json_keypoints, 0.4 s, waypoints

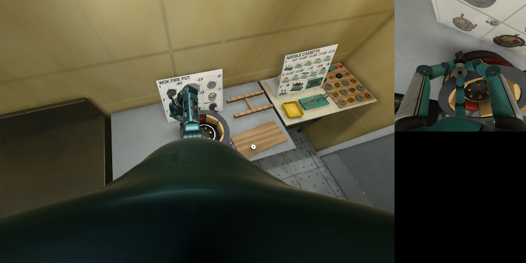R 535 98 135, 0 -1 -100, 5 -100 1, 25, tips 0 -22 153, 17 10 153, -18 10 153. Base. Camera 89 -1 911, 41 -1 -91, -2 -100 0
{"arm": {"points": [535.8, 98.6, 255.1, 534.1, 120.3, 135.0, 536.5, 75.4, 135.2], "thumb": [0.0, -21.7, 152.9], "index": [17.3, 10.0, 153.1], "middle": [-17.9, 10.4, 153.1]}, "base": [0.0, 0.0, 0.000]}

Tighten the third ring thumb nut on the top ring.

{"arm": {"points": [535.3, 98.2, 254.3, 545.2, 106.2, 134.2, 524.0, 89.7, 134.4], "thumb": [0.0, 6.3, 135.3], "index": [-16.2, -9.3, 125.4], "middle": [15.6, -9.0, 125.4]}}
